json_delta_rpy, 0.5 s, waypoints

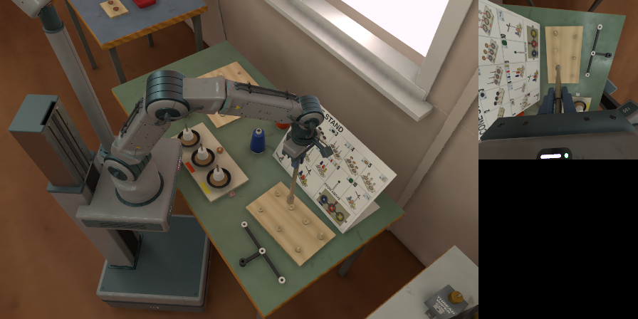R 583 11 317, 1 1 -100, -68 -73 -1, 15. Base. Camera 444 -636 1236, -4 58 -82, 100 6 0

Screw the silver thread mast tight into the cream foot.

{"arm": {"position": {"x": -147.7, "y": 133.5, "z": 4.3}, "rotation": {"roll": -0.1, "pitch": 0.7, "yaw": 16.0}, "grip": 0.00}, "base": {"forward": -0.1, "left": 0.0, "turn_left": 0.0}}
